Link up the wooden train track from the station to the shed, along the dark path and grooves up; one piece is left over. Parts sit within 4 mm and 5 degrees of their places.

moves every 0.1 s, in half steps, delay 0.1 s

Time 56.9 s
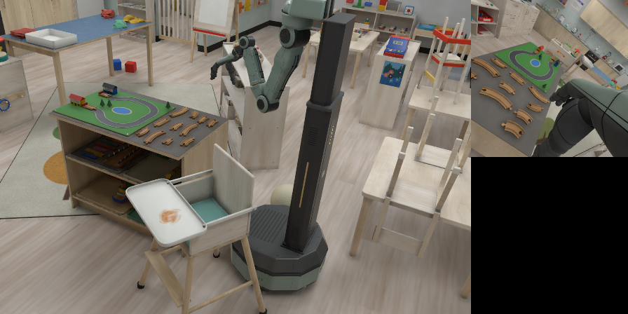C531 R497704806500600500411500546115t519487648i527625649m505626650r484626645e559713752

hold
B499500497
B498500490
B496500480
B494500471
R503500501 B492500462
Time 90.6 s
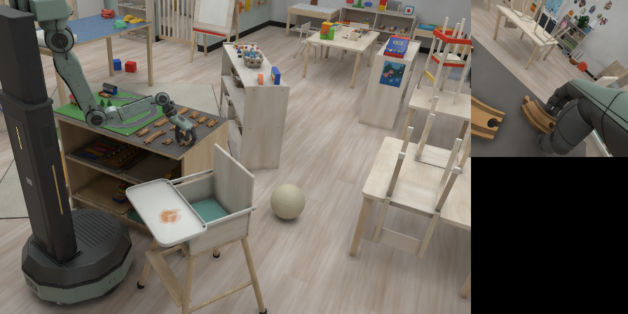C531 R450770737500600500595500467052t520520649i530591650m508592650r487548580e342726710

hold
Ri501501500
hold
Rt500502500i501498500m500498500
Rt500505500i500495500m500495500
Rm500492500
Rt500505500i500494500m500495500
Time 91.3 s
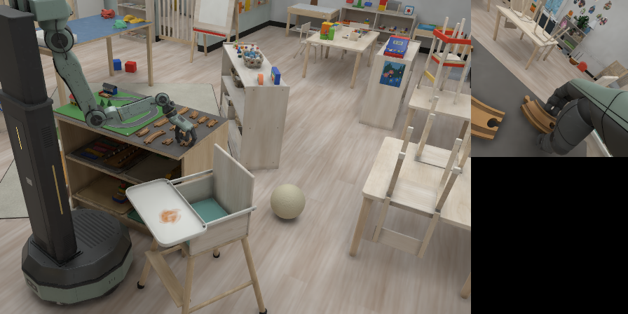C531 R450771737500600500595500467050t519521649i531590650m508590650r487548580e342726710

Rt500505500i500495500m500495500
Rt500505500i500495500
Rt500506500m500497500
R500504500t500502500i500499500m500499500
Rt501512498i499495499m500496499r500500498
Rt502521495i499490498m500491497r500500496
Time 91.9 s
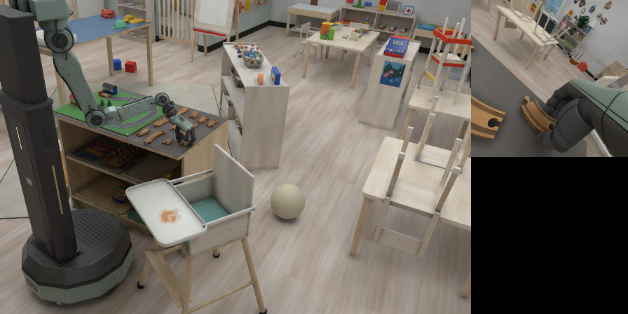C531 R450771738500600500595500467039t519525649i531583650m508583650r487548580e342726710

Rt502522494i499489497m500491496
Rt501520496m500490497r500500496
Rt501517497i499490498m500491498r500500497
R500498500t501516497m499492498r500500497
R500492500t501515497i499491498r500501497
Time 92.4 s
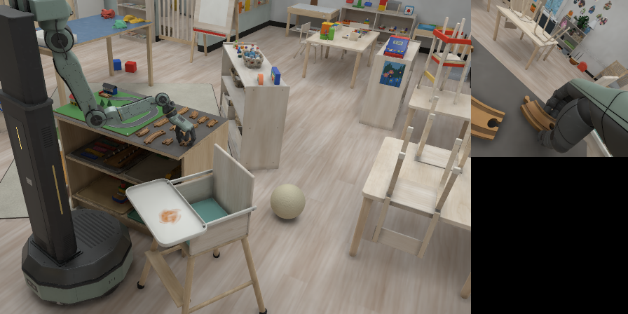C531 R450771738500600500595500467036t519527649i531582650m509582650r487548574e342726710

R500474500t501513497i499493498m499494498r500501497
R497458503500498500500t501511498i499494499m500495498r500501497
R487466513500494500500t501510498i499495499r500501497
R474480528500488500500r500501497
R452482557500478500500r500501498
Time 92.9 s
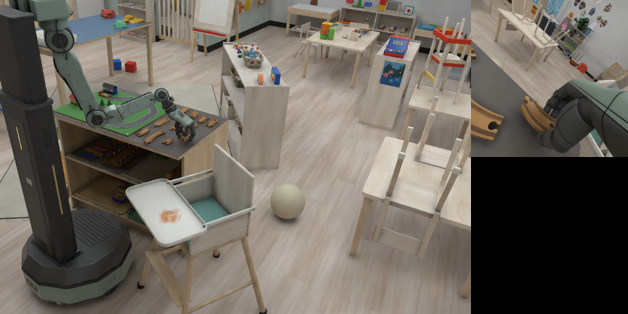C531 R449764739500600500595500469036t519526649i531582650m508581650r487550570e342726710

R431478581500468500500t501511498i500494499r500501499
R420480589500462500500t501512498
R419484591501462502500i499493499
R421494591501462502500
R421500591503462501500
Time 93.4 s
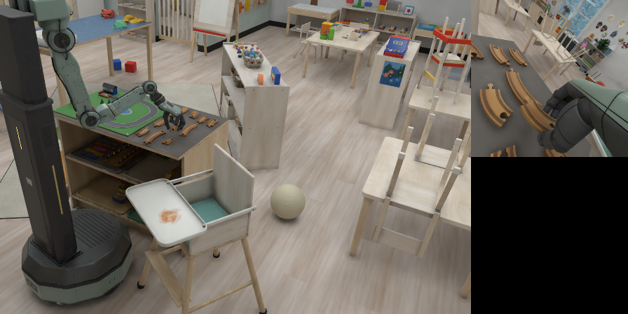C531 R431759759501600499600499498036t519526649i531582650m508581650r487551568e332728710

R419500591503462501500
R419500591501462502500t501510498i500494498
R421500591501462502500m500496499
R422502592503462501500i500495499
R422502592503464501500t501512498i499494499m500495499
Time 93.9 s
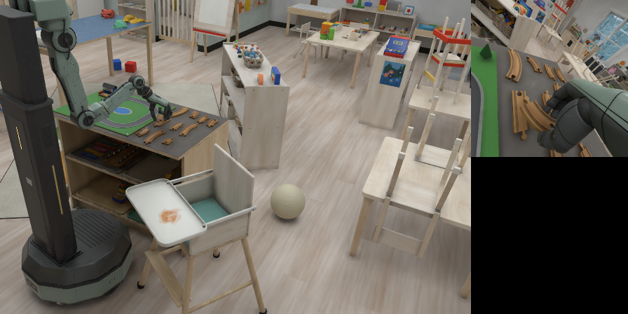C531 R408758785501600499594499534037t519526649i531582650m508581650r487551568e326729710

R419500591501462502500t501514497m499494498
R419500591501462502500t501514498i499493498
R422500592503462501500t501513498
R422500592503462503500
R421500591501462504500
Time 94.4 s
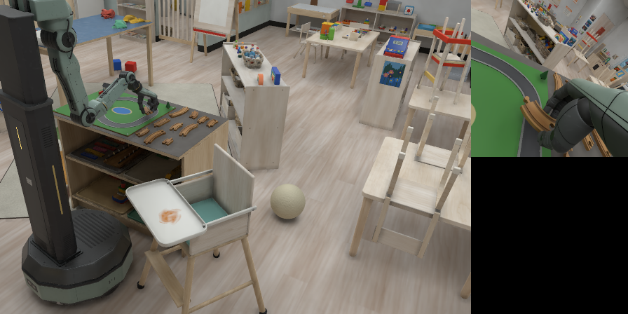C531 R386759810501600499576500565036t519526649i531582650m508581650r487551568e326728716

R421500591501462502500
R422500592503462501500
R420500593503462501500
R420498593503464501500
R422498592501464502500
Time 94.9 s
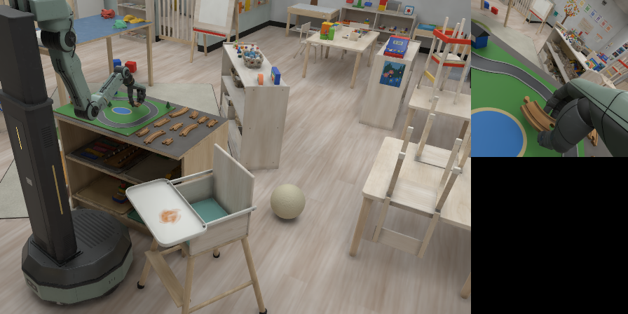C531 R364759835500600500548500588036t519526649i531582650m508581650r487551568e326726728

R422500592501462502500
R422504592503462501500
R419510591503462501500
R421516591503464501500
R426522587503466501500
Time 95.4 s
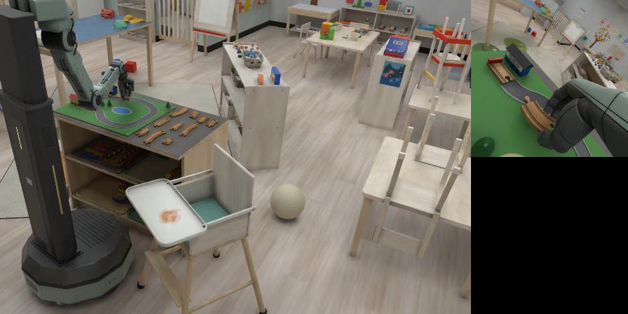C531 R342760860500600499514501599036t519526649i531582650m508581650r487551568e326718747

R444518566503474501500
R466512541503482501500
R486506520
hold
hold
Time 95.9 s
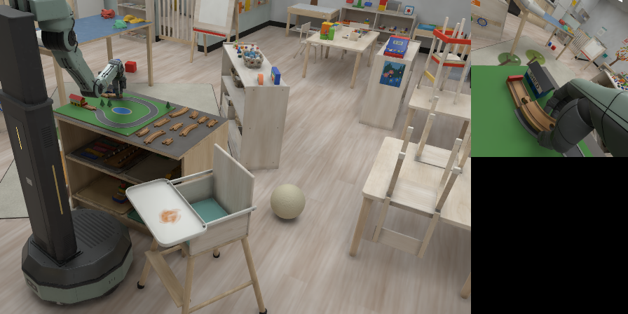C531 R328764875500600500492501600036t519526649i531582650m508581650r487551568e324710761

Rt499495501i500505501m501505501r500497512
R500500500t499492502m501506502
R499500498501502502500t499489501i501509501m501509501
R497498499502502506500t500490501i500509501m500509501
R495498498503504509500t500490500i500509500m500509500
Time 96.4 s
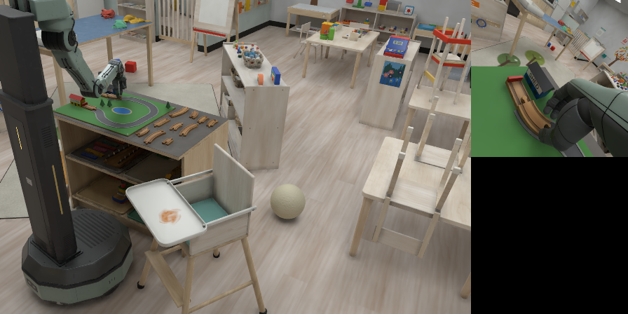C531 R328764875499600500493500600033t519530649i530582650m508582649r487548579e324710760

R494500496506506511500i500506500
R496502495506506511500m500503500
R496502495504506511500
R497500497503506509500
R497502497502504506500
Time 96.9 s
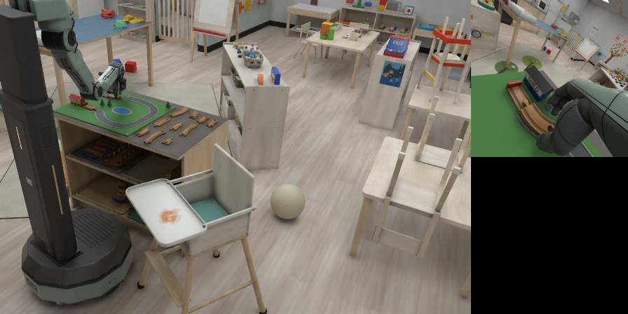C531 R327764875490599505498495600052t519521649i531591650m508591650r487548580e325712757

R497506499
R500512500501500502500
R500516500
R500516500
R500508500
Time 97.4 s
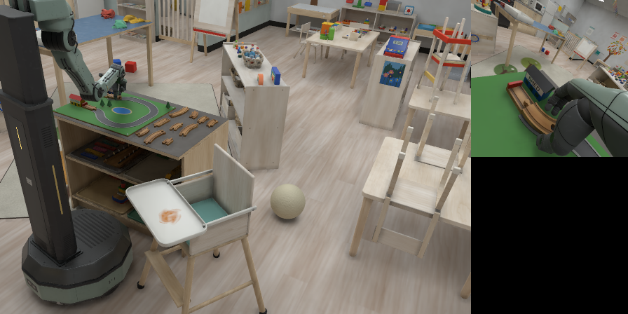C531 R326767874487599506500494600052t519521649i531591650m508591650r487548580e325713756

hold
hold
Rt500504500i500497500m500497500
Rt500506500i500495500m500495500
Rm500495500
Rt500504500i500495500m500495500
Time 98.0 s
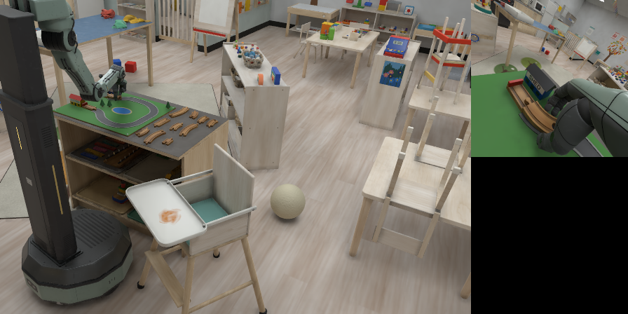C531 R326768874487599506500494600046t519524649i531589650m508589650r487548580e325713756

Rt500504500i500495500m499500500
hold
Ri500499500m500498500
Rt501513497i499494498m500492498r500500498
Rt502523494i499489497m500487496r500500496
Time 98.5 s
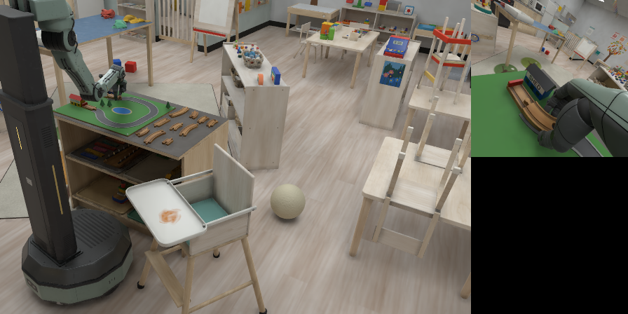C531 R326768874487599506500494600039t519527649i531584650m508587650r487548580e325713756

Rt503526493i498487497m500488496
Rt503526493i499486497m500487496r500500496
Rr500500497
Rt502524493i499487497r500500497
Rt502523494i498488497m499489497r500501497
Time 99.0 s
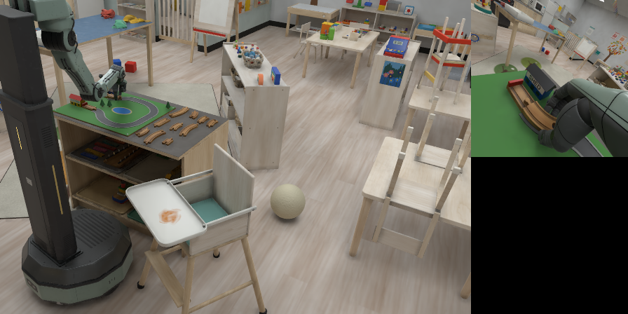C531 R326768874487599506500494600035t519529648i531583650m509584649r487548574e325713756

Rt502521494i498489497m499490497r500501497
R500498500t502520495i499490498m499491497r500501497
R500494500t502519495r500501497
R500492500
R500492500499500496500t502518496i499490498r500502498
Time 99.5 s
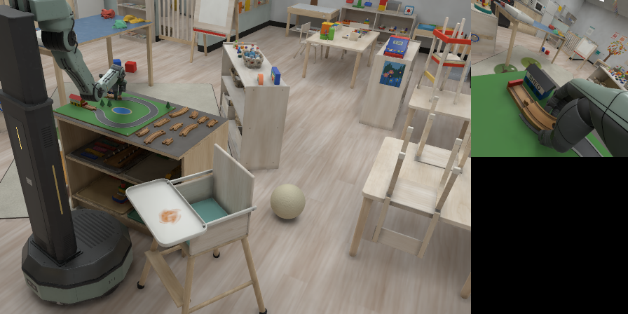C531 R326767874487599506500494600035t519529648i531583650m508584650r487550569e325713756

R501490504495498491500i499491498m499492498
R502490506494496487500
R502492506493496486500
R502494506494498489500t502517496
R501496504496500493500t502516496
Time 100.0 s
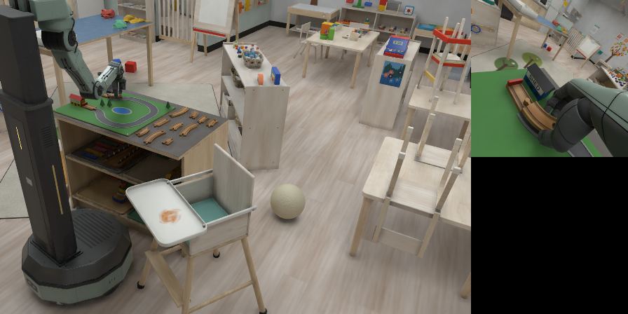C531 R327765875495600502498498600036t519529648i531583650m508584650r487552567e324711759

hold
R500498500
hold
hold
R501502497
R501504497500502500500
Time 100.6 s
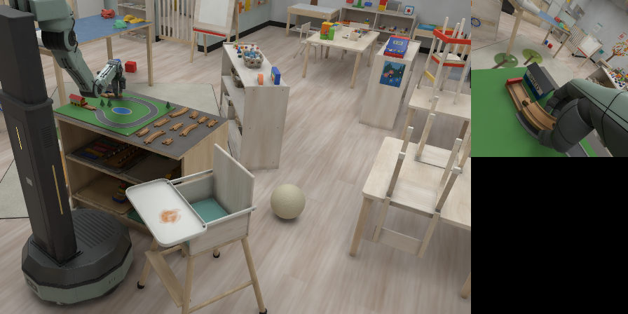C531 R327765875498600500498500600036t520529648i531583650m508584650r487552567e324710760

R501504497500504500500
R499504498
R499504498
R499504498
R501502502
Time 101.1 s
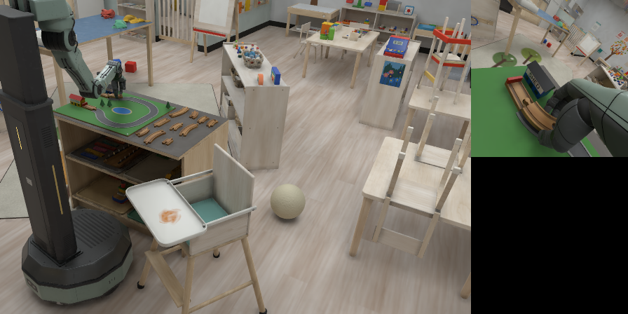C531 R327766875498600500499500600036t520529648i531583650m508584650r487552567e323710759

R501502504
R501502502
R497502499
hold
R498502501
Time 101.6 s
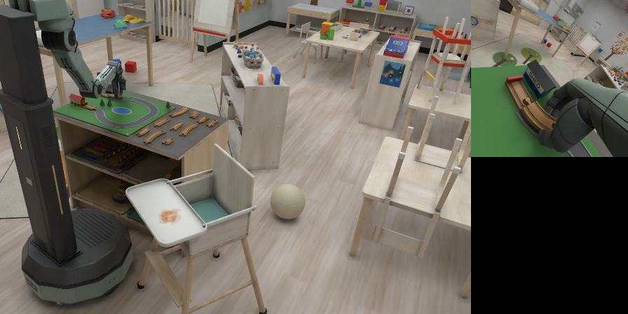C531 R327766875498600500499500600036t520529648i531583650m508584650r487552567e323710760

hold
R499504498500502500500
R499504498
hold
hold
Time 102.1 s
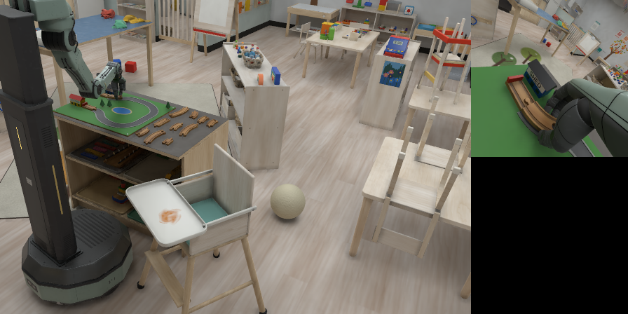C531 R327767875498600500500500600036t520529648i531583650m508584650r487552567e323711759

Rt501509498i499496499m500496499
Rt500501500i500499500m500499500
Rt500499500i500501500m500501500
R500500500
Rt500500499i500501500m500501500
Rt500499500i500501500m500501500
Rt500496500i500506500m500505500r500500501
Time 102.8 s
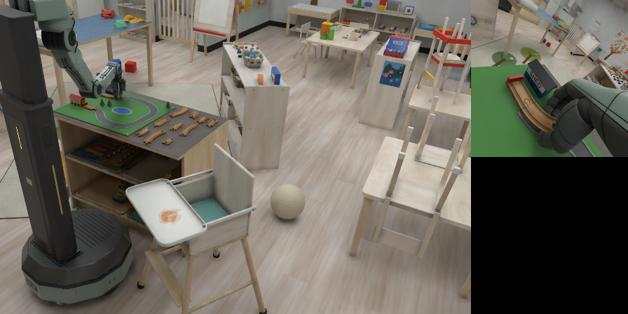C531 R327767875498600500500500600040t519526648i531585650m508585650r487552567e323710760

Rt500493501i500507500m500506500r500498505
Rt500495500i500505500r500497508
Rt500498500r500497508
Rr500499506
Rr500500504
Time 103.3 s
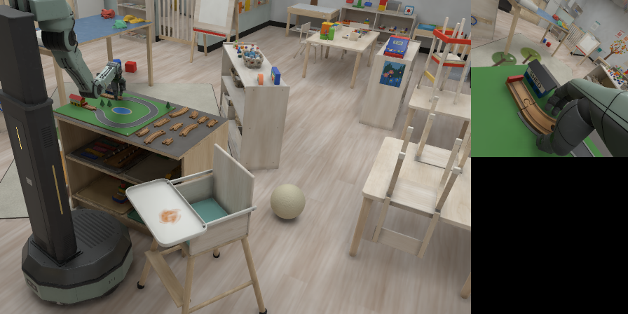C531 R327767875498600500500500600052t519520649i531592650m508591650r487548576e323710760

Rr500500503
hold
R500494500
R500484500
R506476494500498500500
R519476483500494500500
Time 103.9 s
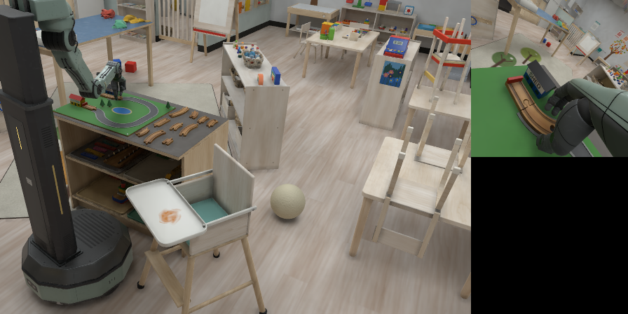C531 R327766875498600500500500600052t519521649i531592650m508592650r487548580e323710760

R541478465500488500500
R567478443500480500500
R585484428500474500500
R590494425500472500500
R589500425498472501500
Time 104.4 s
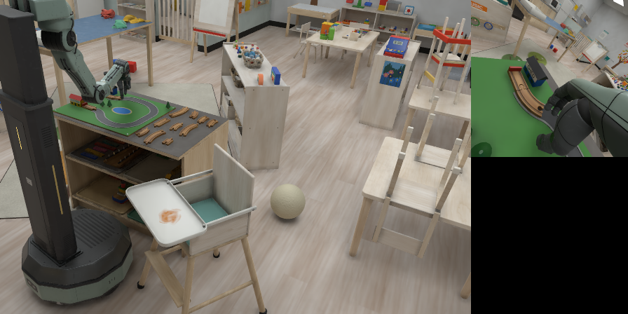C531 R341760863499600500486500599052t519521649i531592650m508592650r487548580e330715751

R589500425498472501500
R589500427498472501500
R590500425498472501500
R590500425498472501500
R590502425500472500500
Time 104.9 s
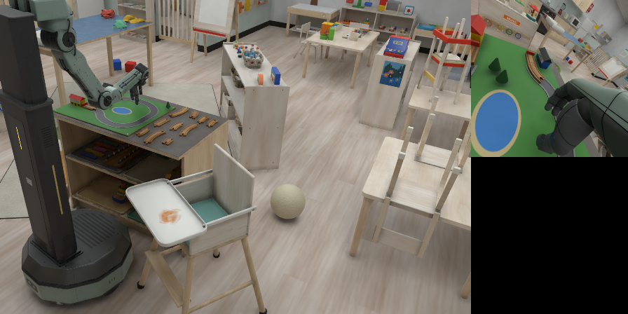C531 R365760842499600500460499592052t519521649i531592650m508592650r487548580e341717743

R589502425500472500500
R589500425497472499500
R591498426497472499500
R591500426498474501500
R590500425498474501500
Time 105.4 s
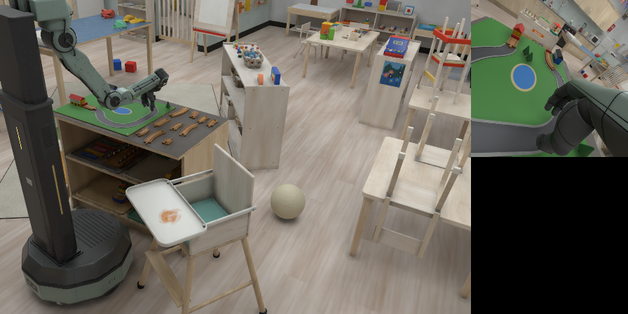C531 R390760822499600501437499578052t519521649i531592650m508592650r487548580e355714739

R590500425497472499500
R590500425497472499500
R589498425497472499500
R585502428499474498500
R580510432499476498500
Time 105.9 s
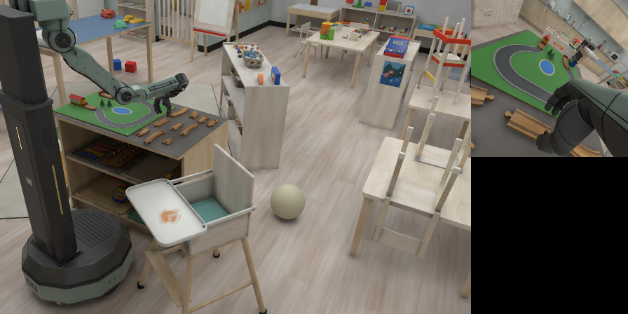C531 R414760801499600500419499558052t519521649i531592650m508592650r487548580e372704738

R570516440497478499500
R553518457497484499500
R533518474499490498500
R515510488499494498500
R503502497
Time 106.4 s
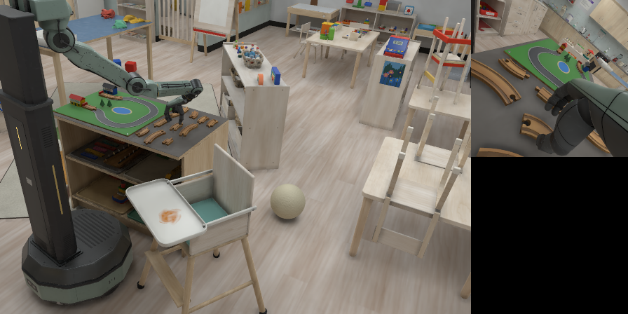C531 R431764787499600501410499543052t519521649i531592650m508592650r487548580e387691737

R500500500
hold
hold
R500508500
R500516500499502498500
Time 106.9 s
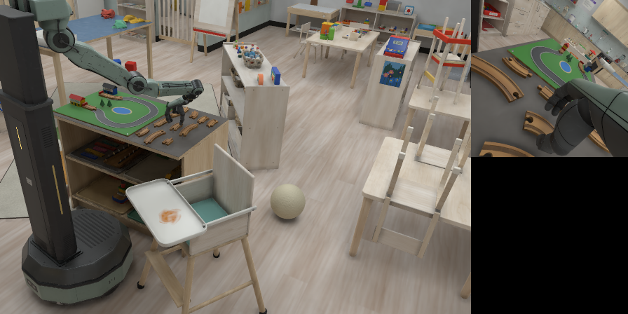C531 R432765786500600500409500542052t519521649i531592650m508592650r487548580e388690738

R500522500
R498524501
R500520500
R500512500
R500506500500500500500
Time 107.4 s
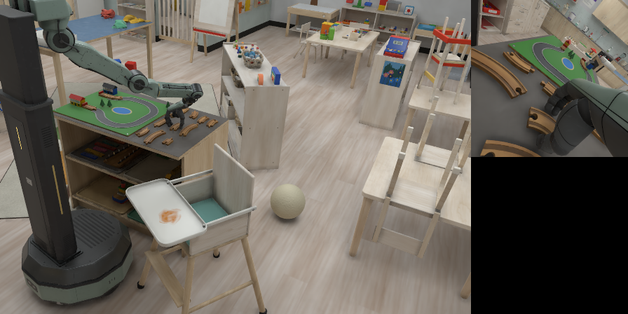C531 R431770786501600500410501543052t519521649i531592650m508592650r487548580e389689738

hold
hold
Rt500502500i500498500m501498500
Rt500505500i500495500m501495500
Ri500495500m500495500
Rt500504500i500495500m500495500
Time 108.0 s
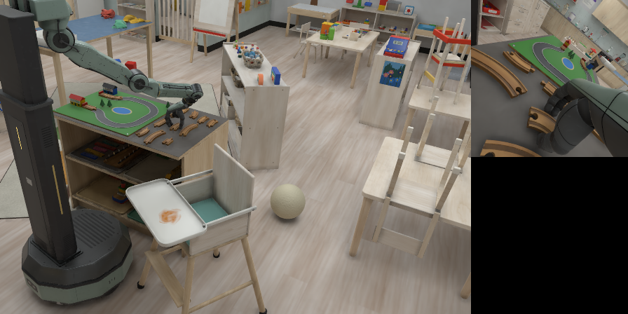C531 R431771786500600500410500543046t519524649i531589650m509588650r487548580e389688739

Rt500504500i500495500m500495500
Ri500494500m500496500
Rt500504500
Rt500505499m500497499
Rt501516496i499494498m500492497r500500497
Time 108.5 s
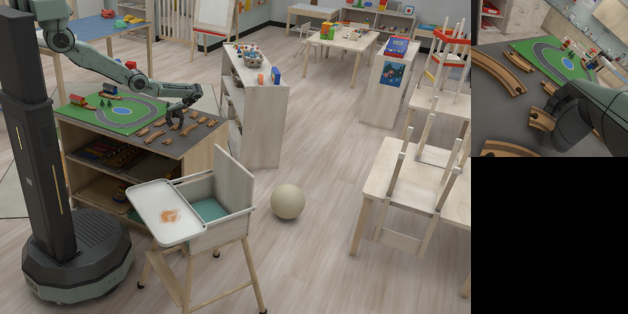C531 R431771786500600500410500543037t519527649i531584650m508583650r487548580e389688739

Rt502524494i499489497m499488496r500500496
Rt502520495i499490497m499489496
Rm499488496r500500496
R500500500t501519496m500489497
R500496500t501518496i499491498r500500497
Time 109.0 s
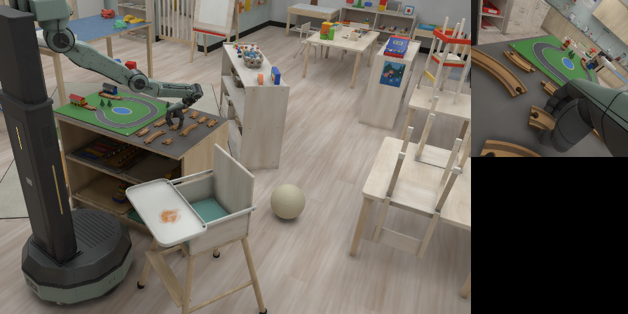C531 R431771786500600500410500543034t520529648i531583650m508582650r487548574e389688739

R500488500t501518496m500490497r500501497
R500472500t501517496i499492499m499491497r500501497
R496460501500502500500t501515497i499493499r500501497
R483468506500508500500t500514497m499492498r500501497
R467482509500516500500t500513498i499494499m500493498r500501498
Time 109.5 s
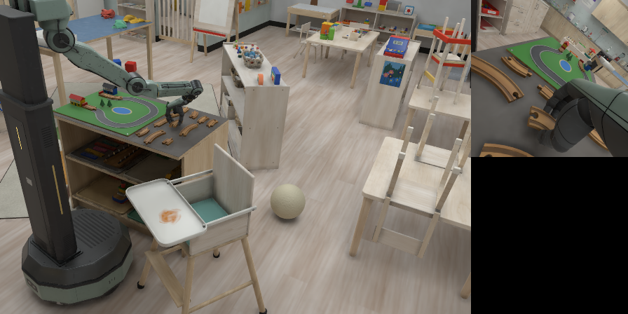C531 R431764786501600500410501544035t520529648i531583650m508582650r487550570e387692737

R454488514500522500500t500512498i499495499r500502499
R448490516501524502500t500511498m500494498r500502499
R446490514501526502500t500509498i500496499m500495498
R444488515500526500500t500508498i500497499
R434490518500530500500t500507498
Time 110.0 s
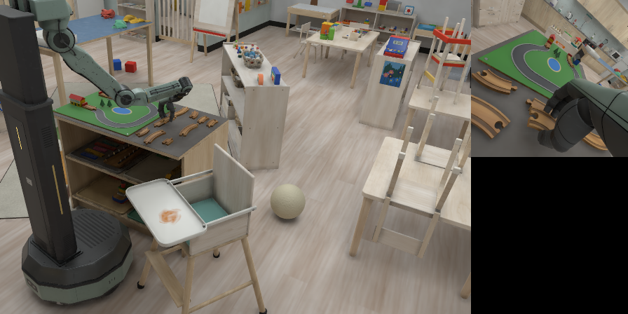C531 R418761790501600500422501563035t519528649i531583650m508582650r487552567e372707732

R427492521501534502500t500509498
R421492523501538502500t500513497i500495499m500494498
R412496526501542502500t501517497i499493499m500492498
R402500527501546502500t501517496m499491497
R394502530500550500500
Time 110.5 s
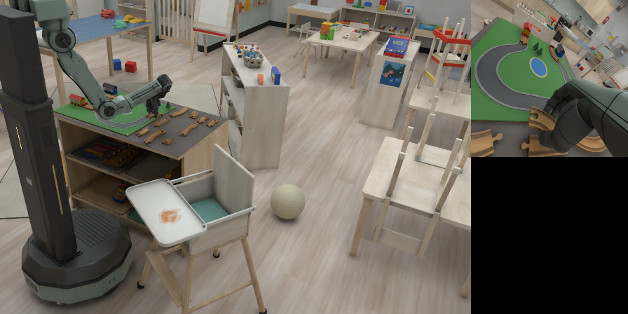C531 R395759797500600499450501587035t519529648i531583650m509582650r487552567e351721724

R390502531500552500500t501514497m499492497
R392500531503552501500t501513497i500494498
R396500529503550501500t501512498m500493498
R403500527501546502500t500511498i500495499
R414500525500542500500t500513497
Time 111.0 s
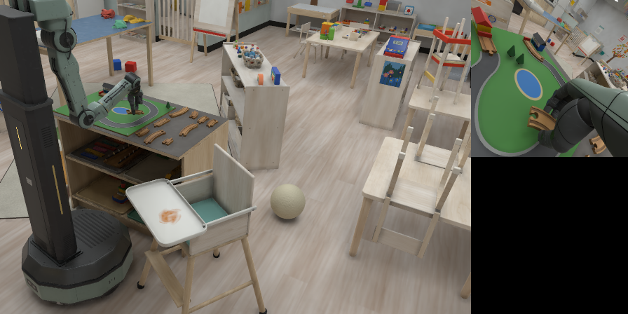C531 R366759805500600499497501600035t519528648i531582650m508582650r487552567e326729711

R417502524502540499500t501514497i499494499
R419502523503538501500
R423500522501536502500
R423500522501536502500t501512498i500495499
R421504523503536501500
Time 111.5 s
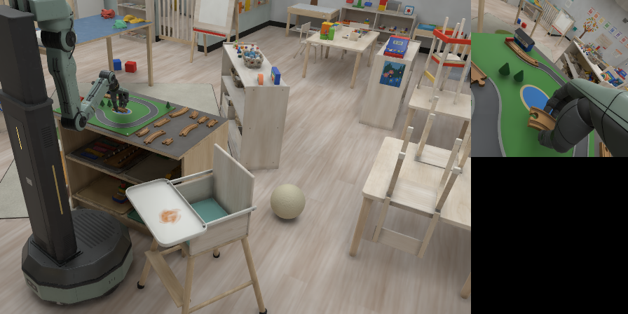C531 R343759811500600499534501594035t519528648i531583650m508582650r487552567e318730704

R421506523501538502500
R419508523501538502500
R415516525500540500500t500511498
R414522525498542501500
R427518521501534502500i499496499m500494498
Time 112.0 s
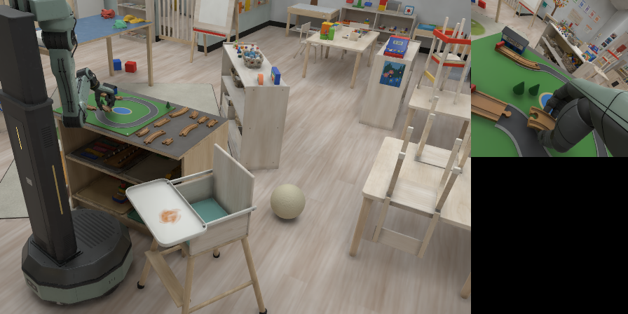C531 R320762818500600500566500575035t519528649i531583650m508582650r487552567e315730709

R448512516501524502500
R473506507499514503500
hold
R500500500500500500500
hold
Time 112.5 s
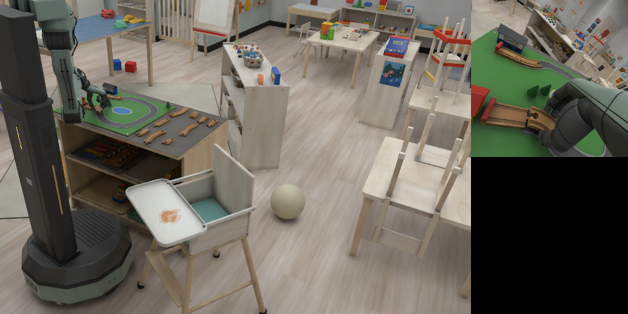C531 R310764821499600500578501563035t519528649i531583650m508582650r487552567e311728718

hold
R502502499
R502504499500498500500
hold
R502504499
R500504500
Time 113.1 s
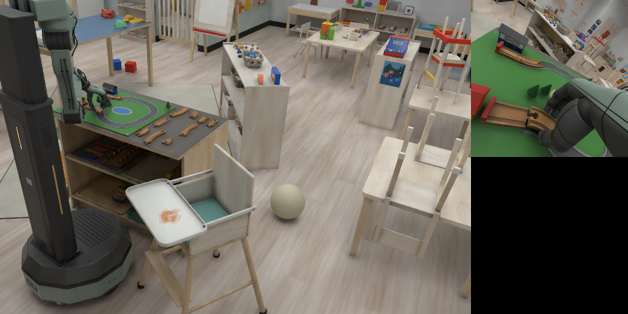C531 R311765821500600500577500564035t519528649i531583650m508582650r487552567e311729717

R501504502
R500502500
R499502496
R497502499
R499500503
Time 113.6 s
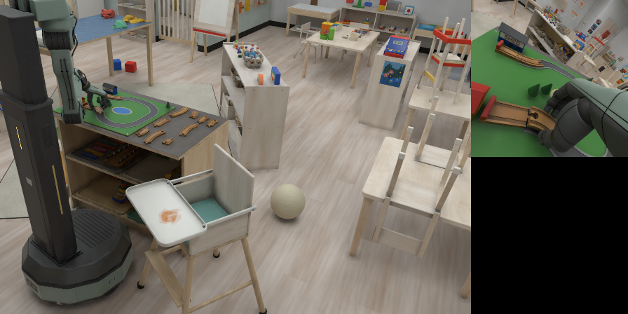C531 R311766820500600500577500564035t519528649i531583650m508582650r487552567e312729717

hold
R500502500
R499504498500498500500
R500504500
R501504502500498500500
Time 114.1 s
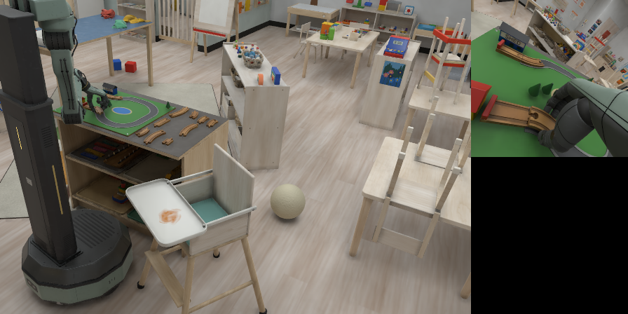C531 R310766821500600500576500564035t519528649i531583650m508582650r487552567e312729717

R499506503
hold
R500502500
hold
hold
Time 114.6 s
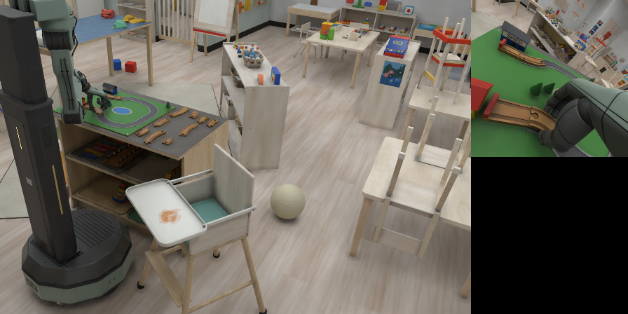C531 R310768821500600500576500565035t519528649i531583650m508582650r487552567e312729717

Rt501511498
Rt500505499i500498500m500497499
Rt500499500i500501500m500501500
hold
Ri500501500m500501500
Rt500499500i500501500m500501500
Rt500498500i500502500m500502500
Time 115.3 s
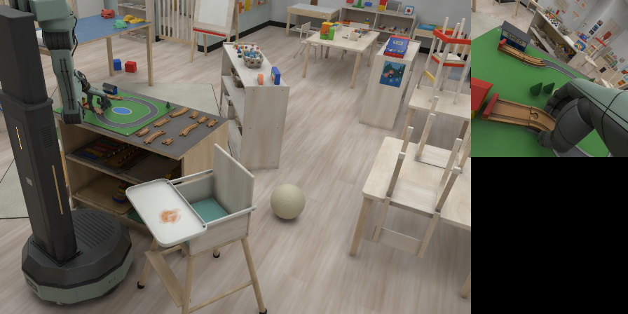C531 R310768821500600500576500565038t519526649i531584650m508584650r487552567e312729717

Rt500494500i500505500m500507500r500499502
Rt500492500i500509500m500510500r500498506
Rt500490500i500511500m500511500r500499506
Rt501490500i500511500m500510500r500499507
Rr500499506
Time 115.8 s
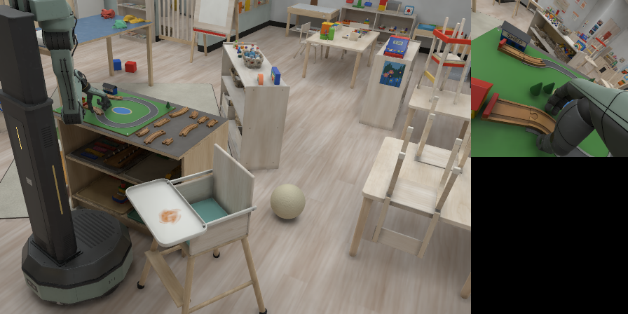C531 R310768821500600500576500565057t519518649i531593650m508594650r487550572e312729717

Rr500498505
Rt500499500
hold
Rr500500501
R500498500
R500490500
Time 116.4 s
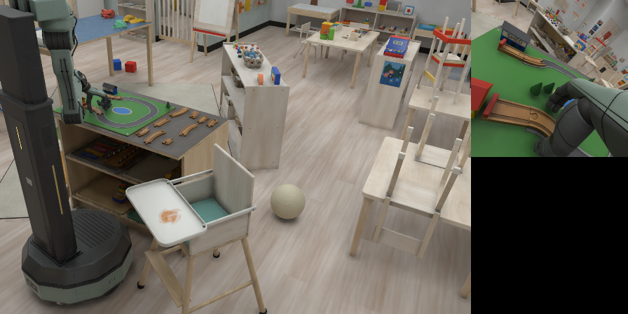C531 R310768821500600500576500565070t520511649i531600650m508600650r487548580e312729717

R500480500
R510476492500504500500
R525478481500508500500
R553480463500518500500
R580480443500530500500
